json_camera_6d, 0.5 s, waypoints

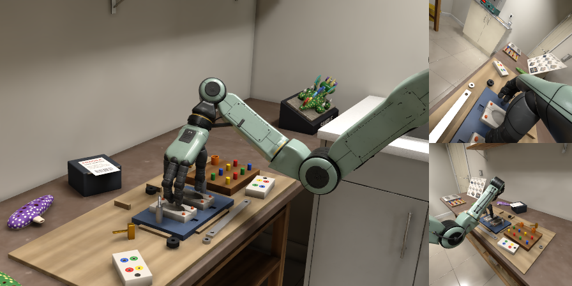R -70 123 1396, -7 94 34, -54 25 -80, 81, tips 20 6 149, 31 106 150, 8 107 150, -13 48 79. Base. Camera 1477, 5 -94 -33
{"arm": {"position": [-0.070, 0.123, 1.396], "rotation": [0.841, 0.237, -0.486, -0.536, 0.255, -0.805], "gripper": 0.081, "thumb": [0.020, 0.006, 0.149], "index": [0.031, 0.106, 0.150], "middle": [0.008, 0.107, 0.150], "ring": [-0.013, 0.048, 0.079]}, "base": [0.000, 0.000, 0.000]}

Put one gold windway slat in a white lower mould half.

{"arm": {"position": [-0.062, 0.050, 1.463], "rotation": [0.711, 0.287, -0.641, -0.698, 0.181, -0.693], "gripper": 0.081, "thumb": [0.020, 0.006, 0.149], "index": [0.031, 0.106, 0.150], "middle": [0.008, 0.108, 0.150], "ring": [-0.013, 0.048, 0.079]}, "base": [-0.001, 0.000, 0.000]}
